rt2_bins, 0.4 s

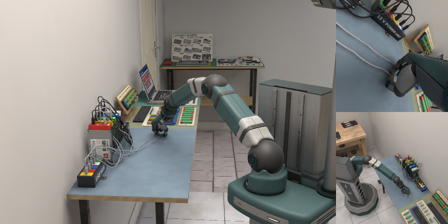R -98 -723 -2, -24 -2 -97, 9 -100 0, 0, tips 18 38 106, 19 54 107, 7 44 70. Base. Camera 1083 701 681, -63 -72 -29, -75 66 -2

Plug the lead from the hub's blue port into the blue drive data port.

0 128 128 133 128 128 128 255 128 132 125 129 123 125 128 128 126 128 128 128
